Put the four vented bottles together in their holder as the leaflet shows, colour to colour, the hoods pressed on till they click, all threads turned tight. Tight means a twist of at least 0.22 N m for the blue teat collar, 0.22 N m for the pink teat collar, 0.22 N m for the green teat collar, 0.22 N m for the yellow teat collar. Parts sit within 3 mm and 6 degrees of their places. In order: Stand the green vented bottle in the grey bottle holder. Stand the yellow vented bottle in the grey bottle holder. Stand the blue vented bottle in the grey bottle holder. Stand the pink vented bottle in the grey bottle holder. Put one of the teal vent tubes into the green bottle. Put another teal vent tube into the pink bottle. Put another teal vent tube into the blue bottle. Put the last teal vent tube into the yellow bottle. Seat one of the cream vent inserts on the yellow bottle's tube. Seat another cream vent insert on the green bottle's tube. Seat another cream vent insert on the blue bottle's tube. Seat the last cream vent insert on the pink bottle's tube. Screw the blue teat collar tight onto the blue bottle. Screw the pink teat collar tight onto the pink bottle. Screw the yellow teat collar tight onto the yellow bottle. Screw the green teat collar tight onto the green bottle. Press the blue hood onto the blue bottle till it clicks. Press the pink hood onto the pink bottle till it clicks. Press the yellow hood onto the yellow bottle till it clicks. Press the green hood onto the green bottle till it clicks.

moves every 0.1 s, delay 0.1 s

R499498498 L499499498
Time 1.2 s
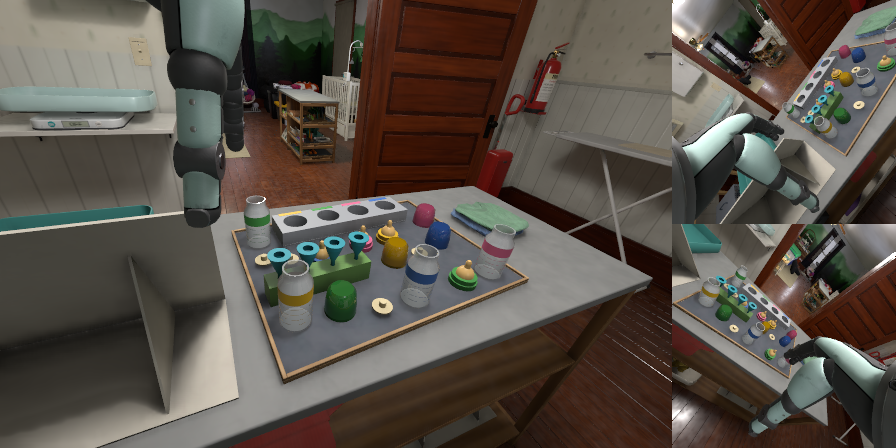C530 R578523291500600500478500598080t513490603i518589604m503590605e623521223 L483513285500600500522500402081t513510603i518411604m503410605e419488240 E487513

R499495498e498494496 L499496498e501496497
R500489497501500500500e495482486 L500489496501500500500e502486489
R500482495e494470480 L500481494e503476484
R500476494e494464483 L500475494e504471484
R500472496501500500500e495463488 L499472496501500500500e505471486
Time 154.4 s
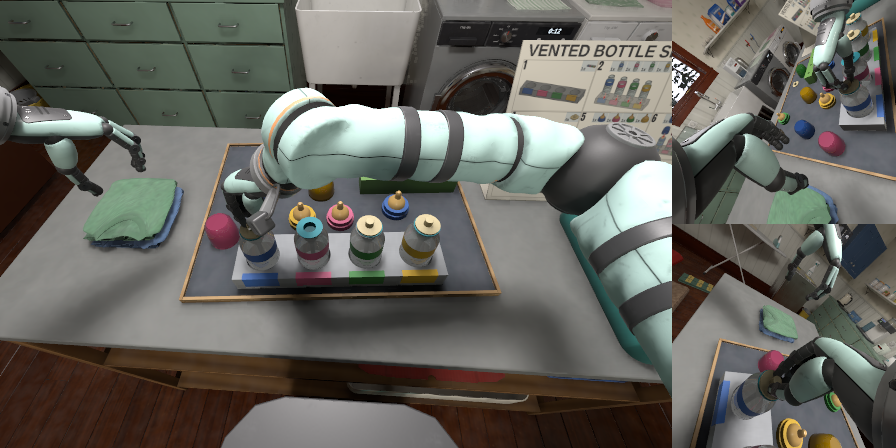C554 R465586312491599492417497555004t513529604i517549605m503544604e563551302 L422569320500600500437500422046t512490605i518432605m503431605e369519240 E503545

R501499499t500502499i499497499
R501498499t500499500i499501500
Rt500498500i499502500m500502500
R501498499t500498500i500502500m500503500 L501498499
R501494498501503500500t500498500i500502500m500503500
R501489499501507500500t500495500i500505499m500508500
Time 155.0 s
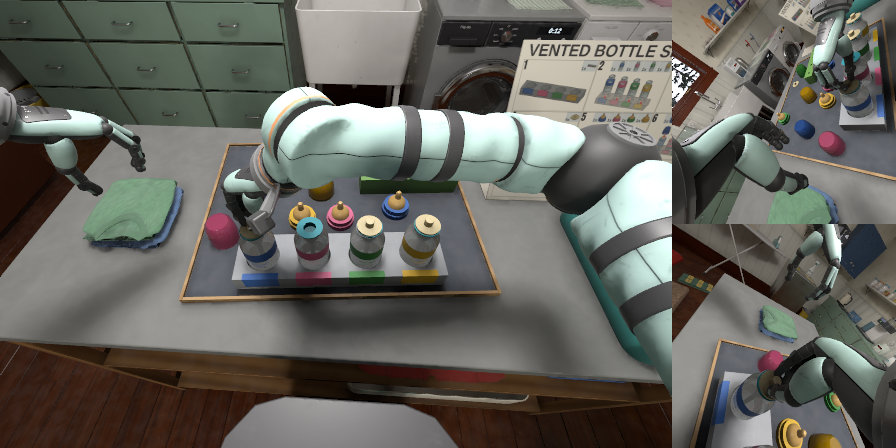C554 R465585312491599492417497556009t513527605i517551606m503546605e563551302 L422569320500600500437500422046t512490605i518432605m503431605e370519239 E503545

R505484505501511500500t500492500i500508500m500513501
R511482513501514499500t500494500
R518488524501515498500t500496500
R524496533501515498500i501502500
R528501538501515499500
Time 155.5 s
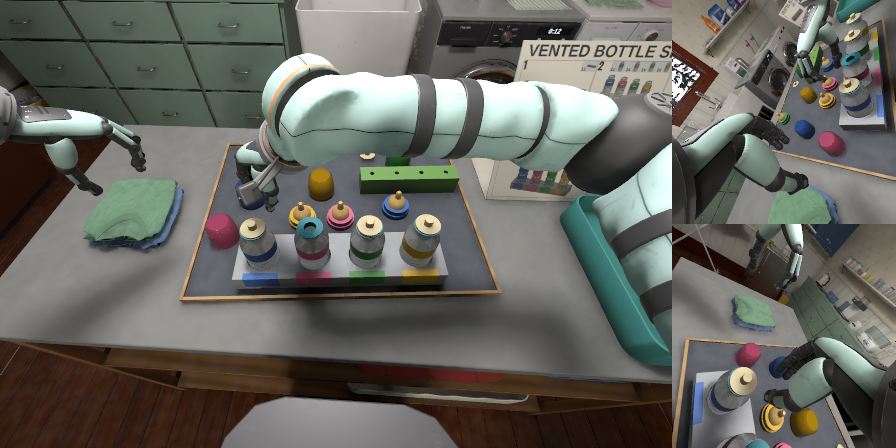C554 R471579321491600496433497574026t513520605i517559606m503559606e564543302 L422569320500600500437501422046t512490605i518432605m503431605e370519240 E503545

R529505541501516499500
R529508541501516498500
R529510541501516498500
R529511541501516498500
R529513540500516498500
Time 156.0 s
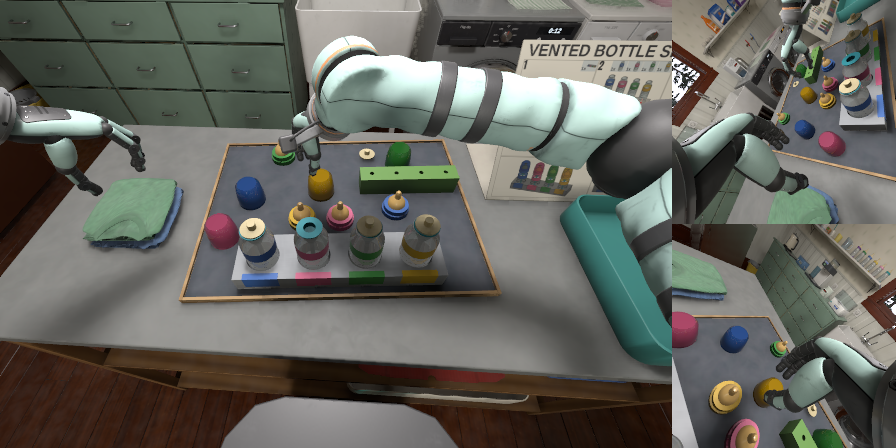C554 R486584344493600499458498591027t513519605i518560605m503559606e571544301 L422569320500600500437501422046t512490605i518432605m503431605e369519239 E503545

R529513540501516498500
R529514540501515498500
R528516540501515498500
R528516540501516498500
R528517539501516499500
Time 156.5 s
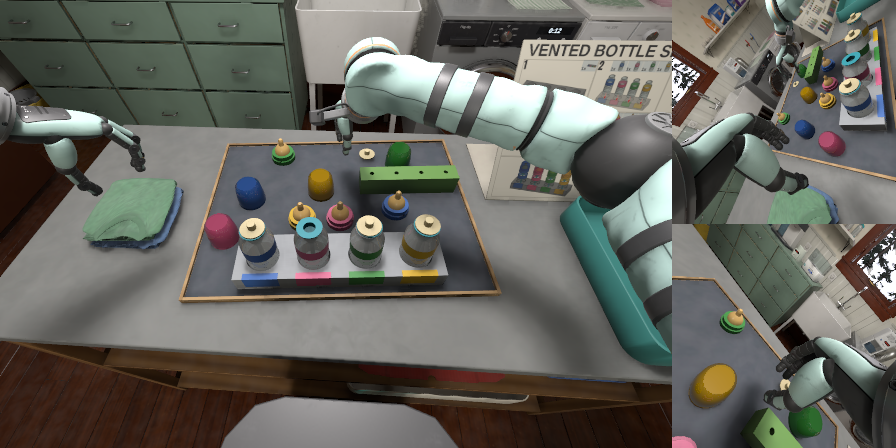C554 R502592367497600500487500599027t513519605i518560605m503559606e569548301 L422569320500600500437500422046t512490605i518432605m503431605e369519239 E503545

R527518538501516499500
R523517532501516498500
R518515525501515498500
R512512516500513498500
R506509508500510499500
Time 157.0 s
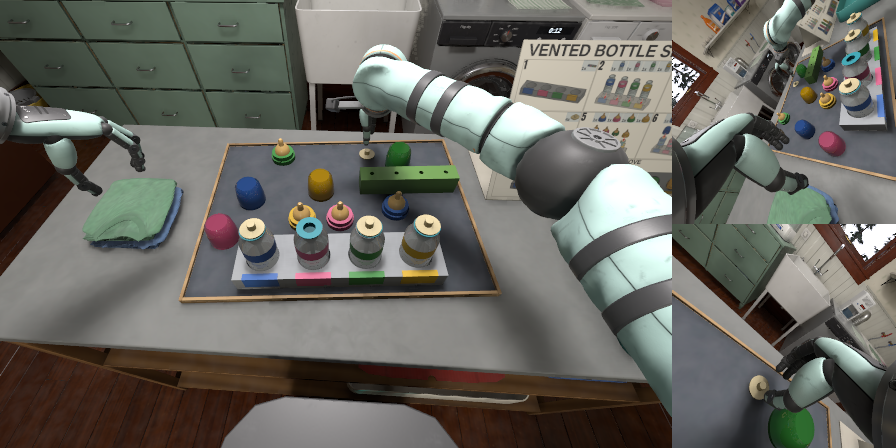C554 R515602385499600499517501599027t513519605i518560605m503559606e557553301 L422569320500600500437500422046t512490605i518432605m503431605e369518239 E503545

R503504502501505499500
R501500499
hold
hold
hold
hold
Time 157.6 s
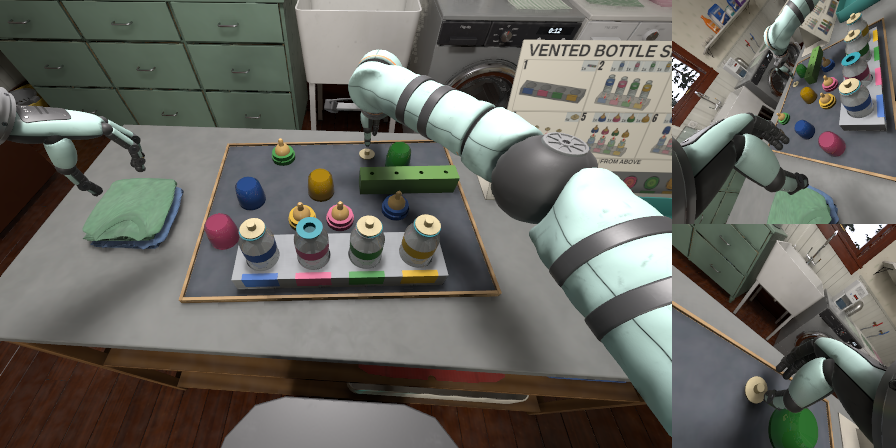C554 R516604387500600500523500597027t513519605i518560605m503559606e551554301 L422569320500600500437500422046t512490605i518432605m503431605e369519239 E503545

hold
R500498498
hold
hold
hold
R503508498t500502500i500499500m500499500
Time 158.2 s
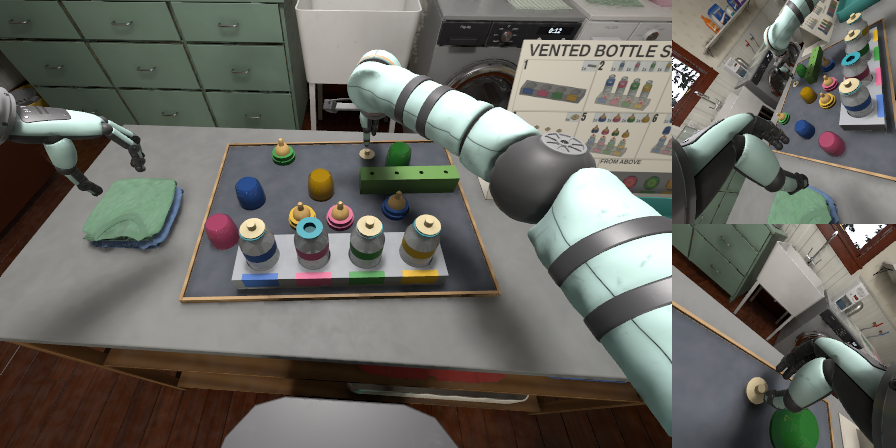C554 R515604387500600500523500597027t513519605i518560605m503559606e550554301 L422569320500600500437500422046t512490605i518432605m503431605e370519239 E503545

R504517498t500506499i500496499m500497499
R503517498t500503500i500497500m500497500
R501515498t500503500m500499500
R501511498t500505499i500497500m500498500
R501506497t500501500i500499500m500499500
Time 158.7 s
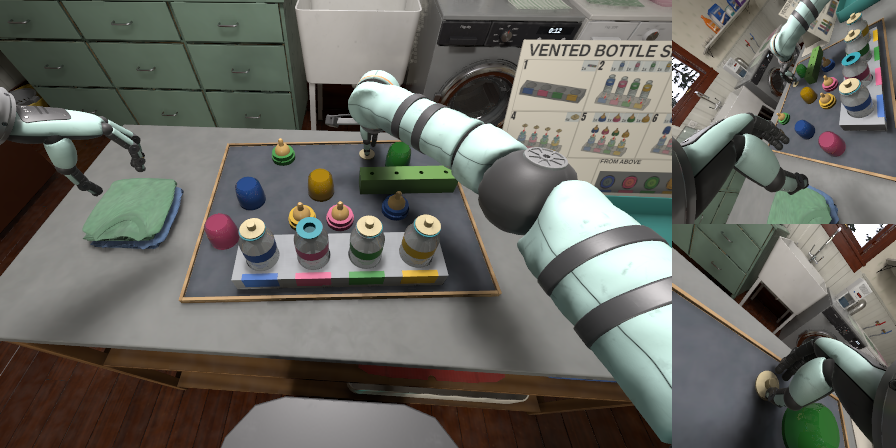C554 R516613387500600500523500597021t513523604i518557605m503557605e549558300 L422569320500600500437500422046t512490605i518432605m503431605e369519239 E503545

R501502497501501501500t500499500
hold
R502498498500500500500
hold
hold
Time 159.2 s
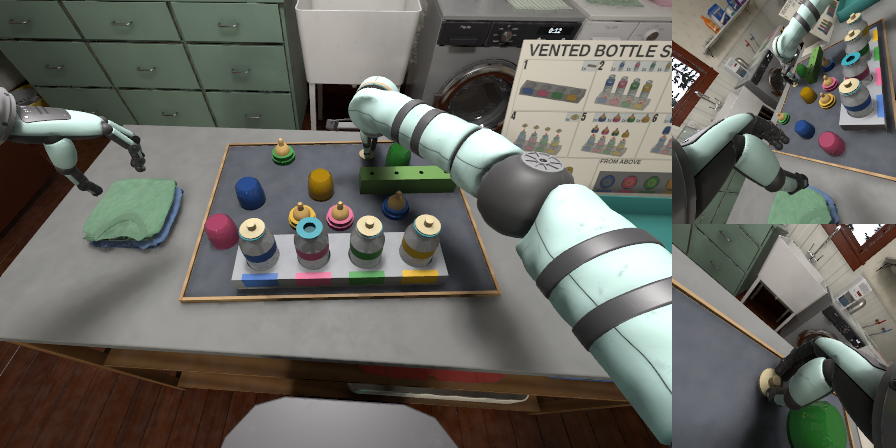C554 R516614387500600500524500597020t513523604i518555605m503556605e548559300 L422569320500600500437500422046t512490605i518432605m503431605e369519239 E503545

hold
hold
hold
R502498497
hold
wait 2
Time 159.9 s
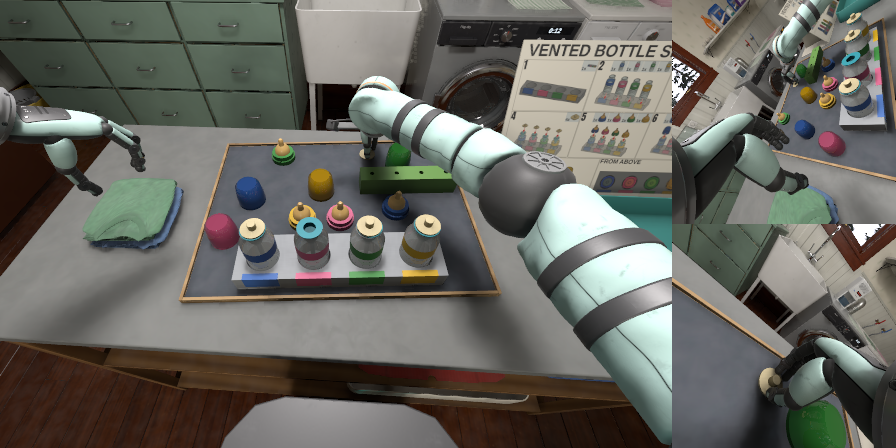C554 R516614387500600500524500597020t513523604i518555605m503556605e549559300 L422569320500600500437500422046t512490605i518432605m503431605e370519239 E503545

Rt500504500i500495500m500495500
hold
Rt500504500i500495500m500495500
Rt500504500i500495500m500494500
Rt500504500i500495500m500495500
Rt500502500m500494500
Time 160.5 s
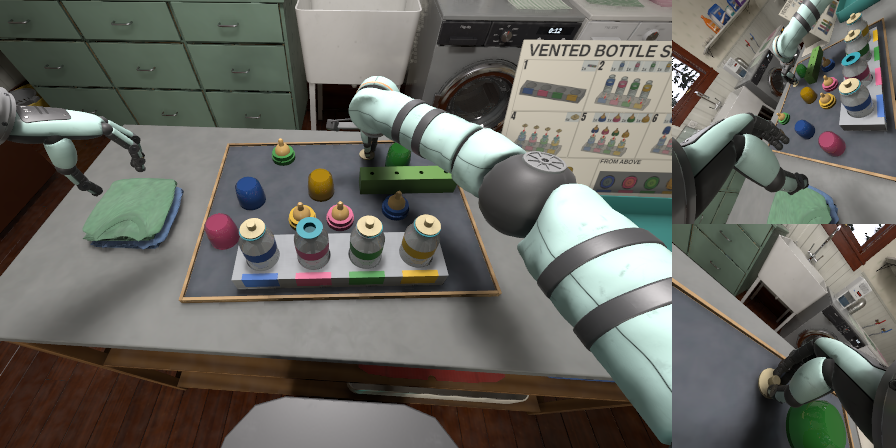C554 R516614387500600500524500597009t513527604i518550606m503549606e549559300 L422569320500600500437500422046t512490605i518432605m503431605e370519239 E503545

Rt500499500i500500499m500494500
Rt500503499i499496499m500499499
Rt501508498i499494498m501500499
Rt501512496i499492497m501500498
R501496498500499500500t501512496i499491497m500498499
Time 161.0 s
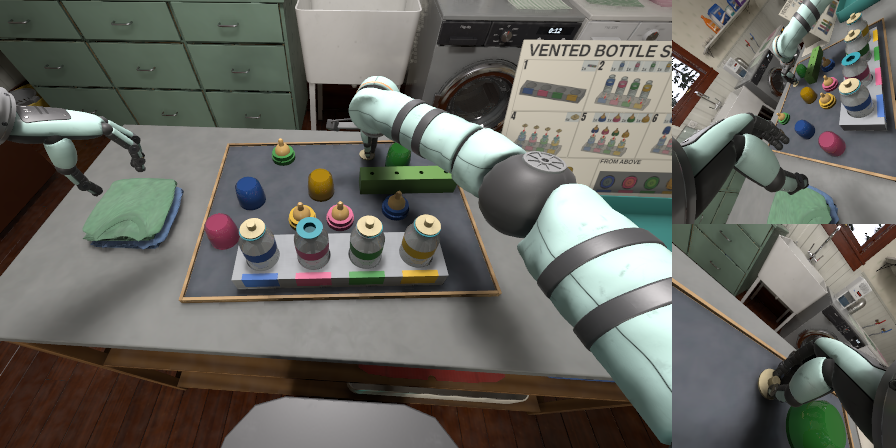C554 R516614387500600500524500597006t513528604i518549606m503545605e549559300 L422569320500600500437500422046t512490605i518432605m503431605e370519239 E503545

R501493498500497500500m500498499
R501488497500493500500t502510497
R500481494500488500500i500489496
R498474488500485501500e527488502
R494469481500484501500e531485501
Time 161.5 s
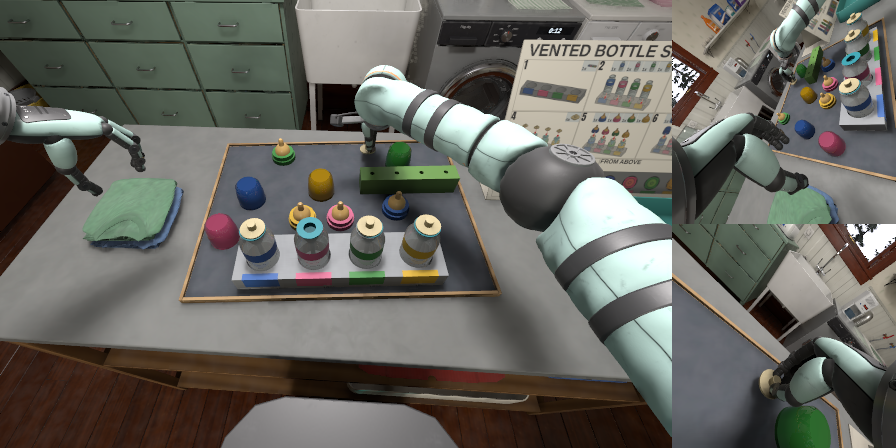C554 R516608386500600500510500599004t512530604i518549606m504543604e555557301 L422569320501600500437501422046t512490605i518432605m503431605e370519239 E503545

R491468471500484500500e532486499
R488470463499484500500e531488497
R486471460499484500500e526488496
R485475457499484500500e522489496
R484477455499483500500t504509497e518489496
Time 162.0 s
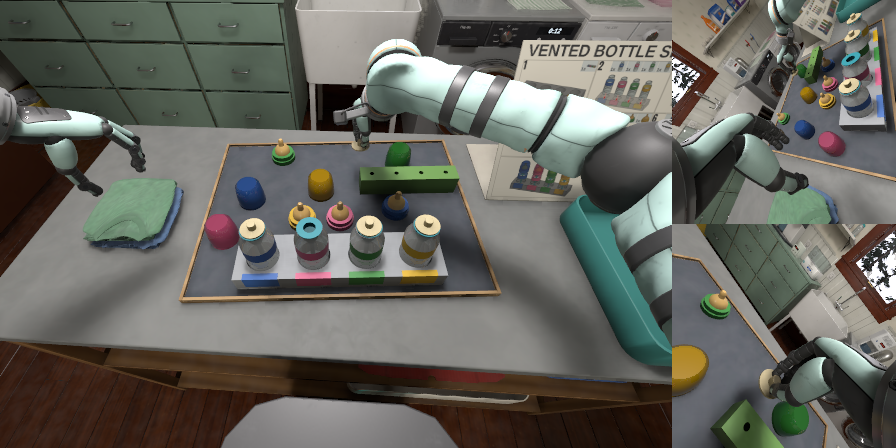C554 R509593369500600501480499598003t511530604i519549606m504543604e572549300 L422569320501600500437501422046t512490605i518432605m503431605e369519239 E503545

R483480455499483501500
R483482454499484501500
R484484453498484500500
R484485453498484500500
R483486453499484500500
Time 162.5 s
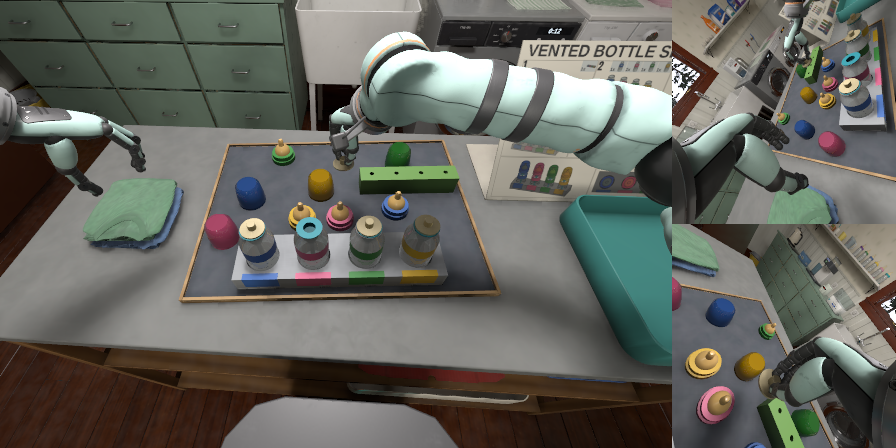C554 R500583344500600501450499587003t512530604i519549606m504543604e581544298 L422569320501600500437501422046t512490605i518432605m503431605e369519239 E503545

R482488453499484500500
R482490452499484500500
R484492455499484500500
R487495462499483500500
R490499471499485500500
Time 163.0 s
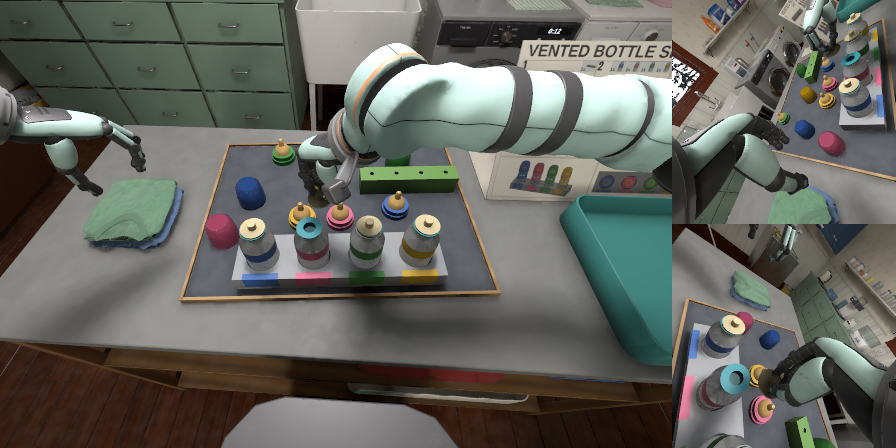C554 R490578319500600501427499568003t512530604i519549606m504543604e582541298 L422569320500600500437501422046t512490605i518432605m503431605e369519240 E503545

R493502481499488500500
R497503489499492500500
hold
hold
hold
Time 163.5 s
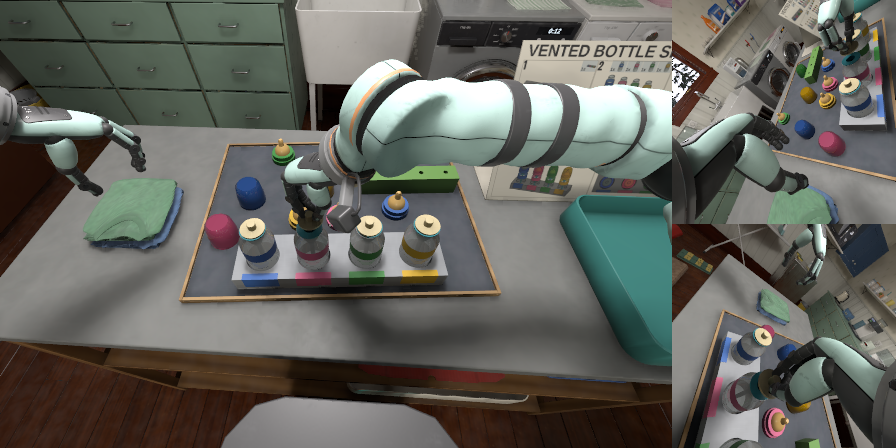C554 R488580312500600500417500556003t512530604i519549606m504543604e581542298 L422569320500600500437500422046t512490605i518432605m503431605e369519240 E503545

hold
Rt504509497
R500499500
hold
hold
hold
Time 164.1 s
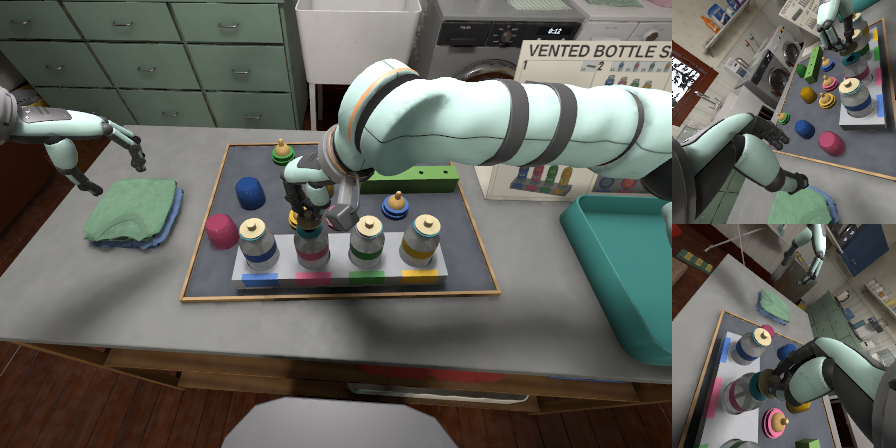C554 R487580313500600500417500556004t513529604i519549606m504543604e581543298 L422569320500600500437500422046t512490605i518432605m503431605e369519240 E503545

R502500499502500505500
R503502499503500509500
R503503499503499509500
R502503499504499509500
R502503499505500511500
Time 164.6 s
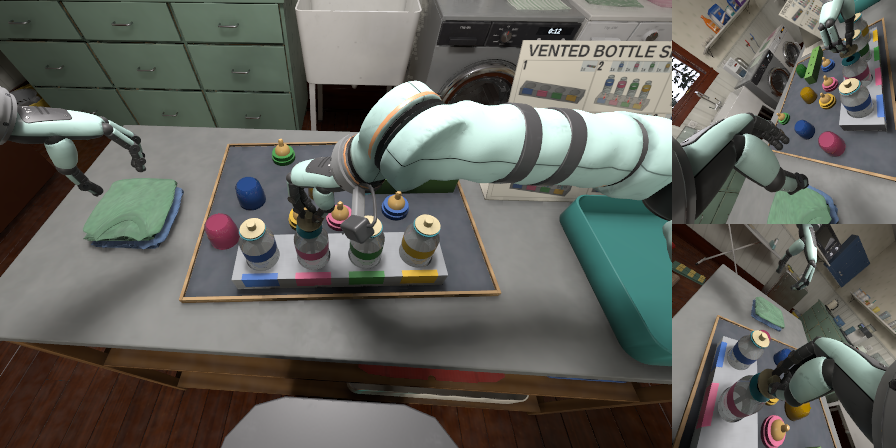C554 R487581313489599504417488555004t513529604i519549606m504543604e585548296 L422569320500600500437500422046t512490605i518432605m503431605e369519240 E503545

R502504498506500511500
R502504498504500506500
R501504498
R501503498
R502501498
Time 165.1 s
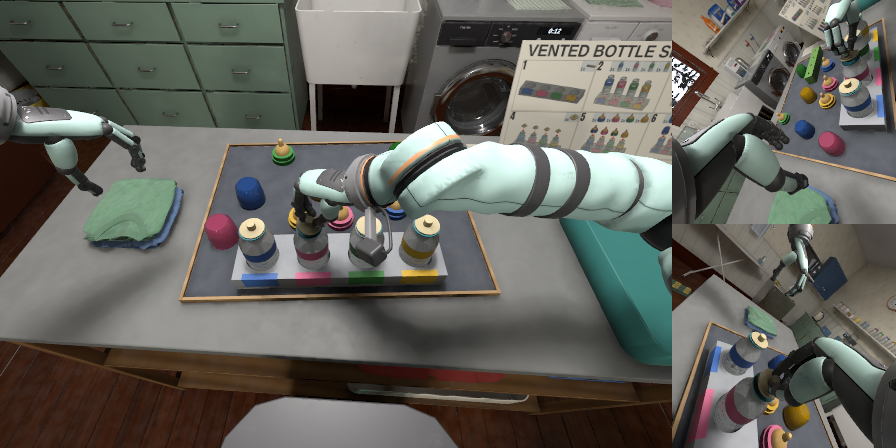C554 R487584313477597511419475554004t513529604i519549606m504543604e590558293 L422569320500600500437501422046t512490605i518432605m503431605e369519240 E503545

R502500498498500498500
R502500499496500495500
R500500500495500492500
R497501501495500491500
R497502501495500492500
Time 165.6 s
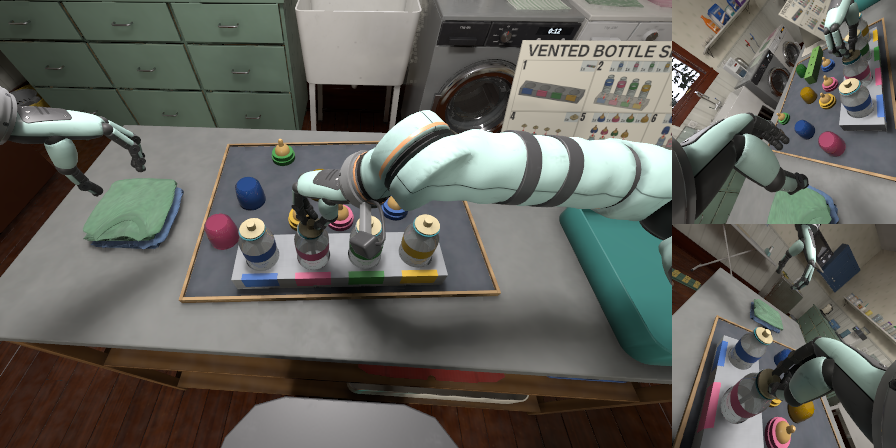C554 R488585313486599505418486555004t513529604i519549606m504543604e588554295 L422569320500600500437500422046t512490605i518432605m503431605e369519240 E503545

R498502501496500493500
R499500500498500496500
hold
hold
R501499499t502507498i498492497
R501498499t501502499i499497499
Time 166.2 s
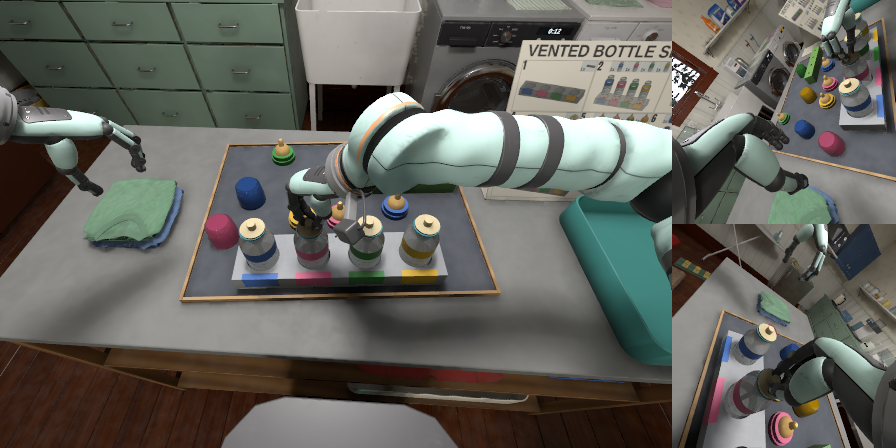C554 R487586313494600500417495555004t513529604i519548606m504543604e583550297 L422569320500600500437500422046t512490605i518432605m503431605e369519240 E503545

Rt500499500i500501500m500501500
R501498499t500499500i501501500m500502500
R501494499500497500500t500499500i501502500m500503500
R502489500500493500500t500498500i500502500m500503500
R507485504500489499500t500494500i500507500m500508501
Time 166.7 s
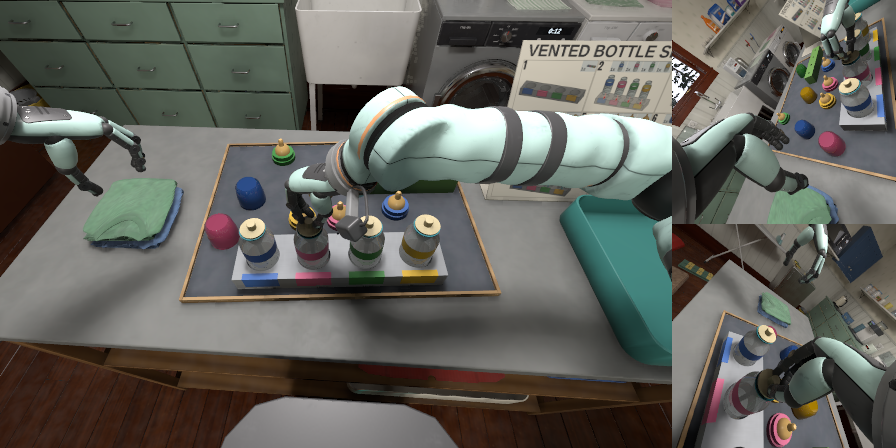C554 R487584313494600499415495552008t513527604i519551606m504545603e583549297 L422569320500600500437500422046t512490605i518432605m503431605e369519240 E503545

R514484509500486499500t500489500i499511499m500515501
R523491516500484500500t500484500i499515499m500517501
R531501522500484499500t500481500i499517499m500518501
R536509526501484499500t500481500i500517500m500520501
R537514528501484499500t500488500i500512500
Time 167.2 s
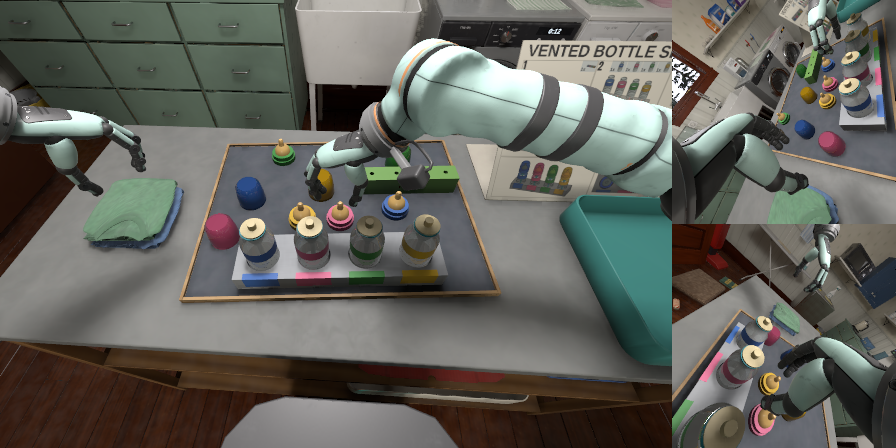C554 R498581322496600498404497527045t513509604i518568605m504565605e590549294 L422569320500600500437501422046t512490605i518432605m503431605e369519240 E503545

R537517528501484499500t500495500
R537518527501484499500
R536520526501484499500
R534522526502484499500
R529521522502484498500
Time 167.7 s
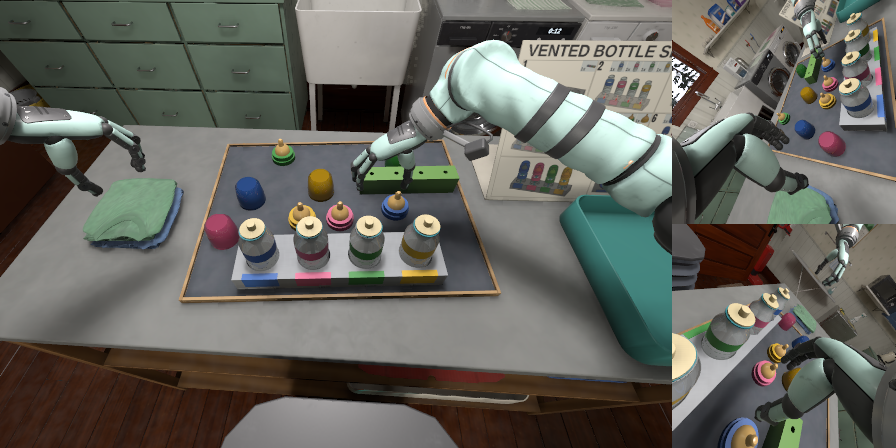C554 R519592338497600498400497496063t513501604i518578605m504577605e594558291 L422569320500600500437501422046t512490605i518432605m503431605e369519239 E503545

R523518516501485498500
R515514510501487498500
R508509505502490499500
R504504501502495499500
R501500499
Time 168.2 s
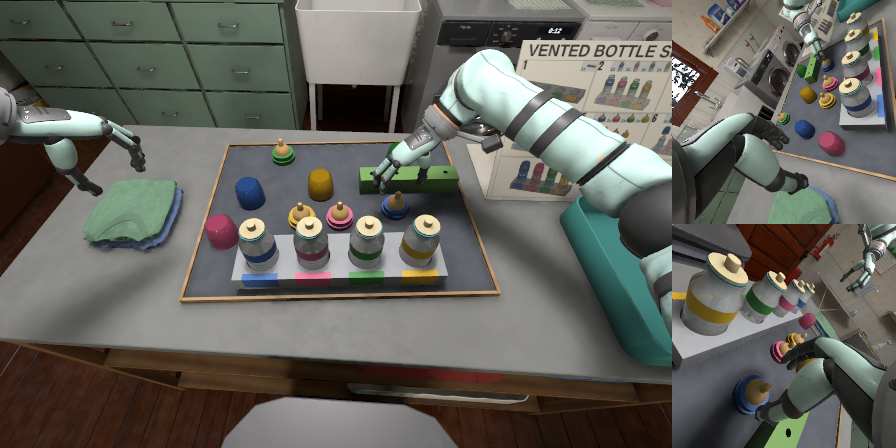C554 R528601345499600500404499472063t513501604i518578605m504577605e588562293 L422569320500600500437500422046t512490605i518432605m503431605e369519239 E503545

hold
R501499499500500500500
hold
R500500499
R500511499
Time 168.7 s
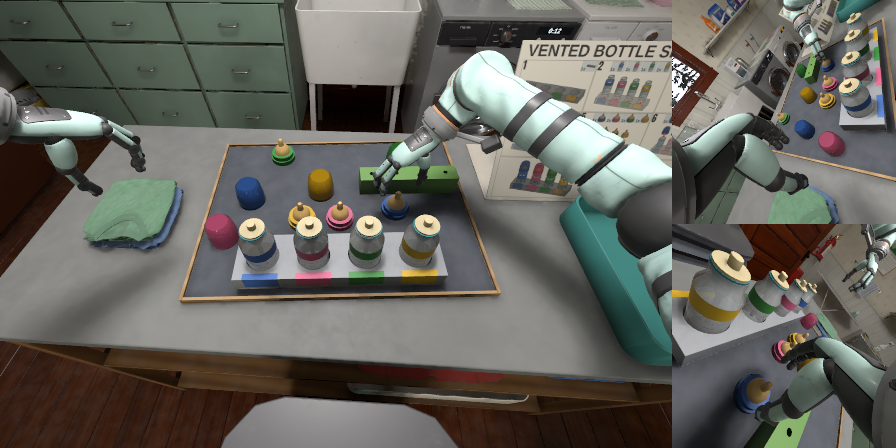C554 R528601345500600500404500472063t513501604i518578605m504577605e588562293 L422569320500600500437500422046t512490605i518432605m503431605e369519239 E503545

R501524499500500499500
R501528499
R500524499
R501516498500500500500
R501508498
